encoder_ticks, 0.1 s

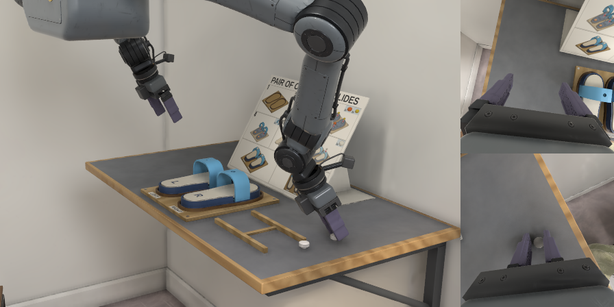R joints 64 58 -122 105 -13 -48 -52, 418 -336 824, 48 -13 -87, -26 -97 0, 26. L joints -8 79 -28 134 -38 -47 -71, 350 330 963, 47 0 -88, 0 -100 0, 94. Torso joints 541. Base. Camera -494 -1353 1361, 51 82 -26, 85 -53 1
2775,2706,664,3247,1895,1501,1462,26,1954,2942,1731,3573,1615,1509,1240,94,541,0,0,2048

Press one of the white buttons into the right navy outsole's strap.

2775,2706,664,3247,1895,1501,1462,0,1954,2943,1731,3573,1615,1509,1240,94,541,0,0,2048
